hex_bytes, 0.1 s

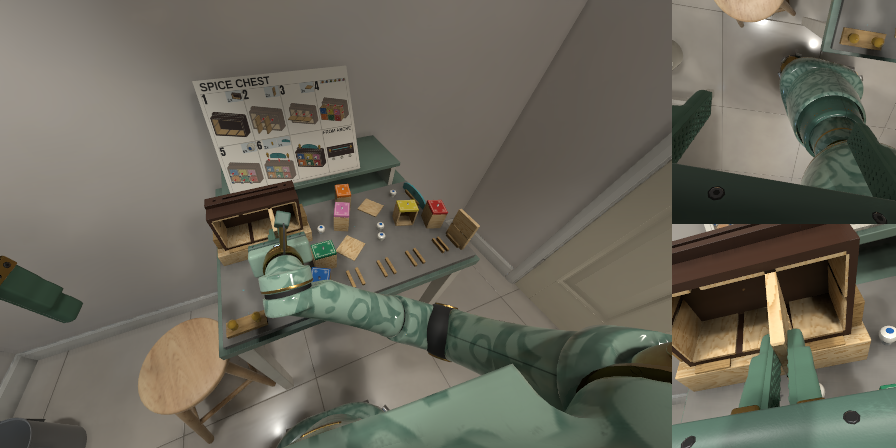R -137 401 329, -32 41 86, 94 0 35, 8. L -327 221 69, 0 100 0, 96 0 27, 110. Base. Head -16 48. Camera 1346, 0 74 67, 100 0 0

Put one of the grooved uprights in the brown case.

8147FC81A7FA7B37F3FFF800800800800800800000800800800800800
